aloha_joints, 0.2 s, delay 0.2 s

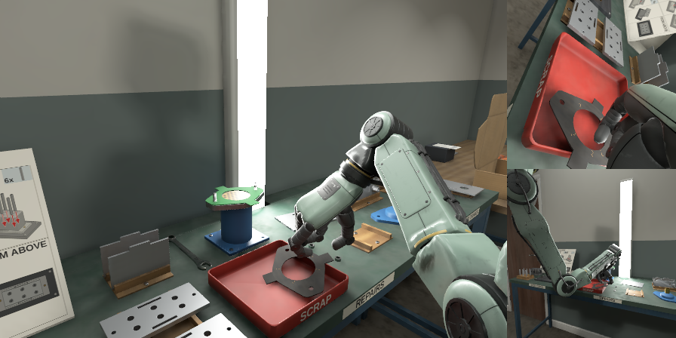R joints 15 16 103 34 -110 -92, 570 -26 46, 23 -13 -97, 5 99 -12, 26, tips 22 25 129, 22 87 130, 8 53 89, -13 48 80. Torso joints 667. Base. Camera 54 292 396, 91 -30 -28, -32 -95 0
[0.258, 0.285, 1.800, 0.602, -1.928, -1.610, 0.22, 0.022, 0.025, 0.129, 0.022, 0.087, 0.130, 0.008, 0.053, 0.089, -0.013, 0.048, 0.080, 0.667, 0.000, 0.000, 0.000]

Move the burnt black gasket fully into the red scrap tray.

[0.254, 0.269, 1.757, 0.593, -1.896, -1.624, 0.22, 0.022, 0.025, 0.129, 0.022, 0.087, 0.130, 0.008, 0.053, 0.089, -0.013, 0.048, 0.079, 0.667, 0.000, 0.000, 0.000]
